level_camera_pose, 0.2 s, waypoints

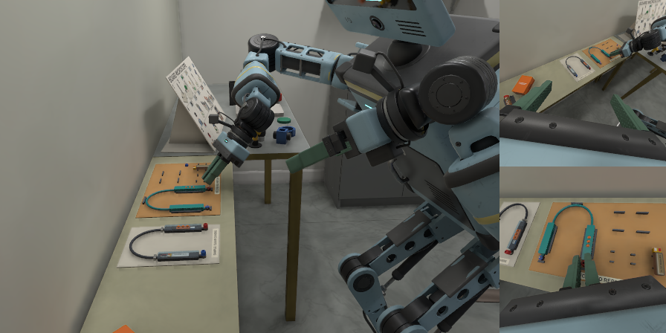R -113 469 976, -62 74 -27, -39 0 92, 9. L 102 235 565, -64 59 50, 66 10 74, 110. Base. Camera 504, 0 41 91, 100 1 0
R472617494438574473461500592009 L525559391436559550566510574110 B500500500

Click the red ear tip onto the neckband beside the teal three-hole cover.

R472619494438574474461500592000
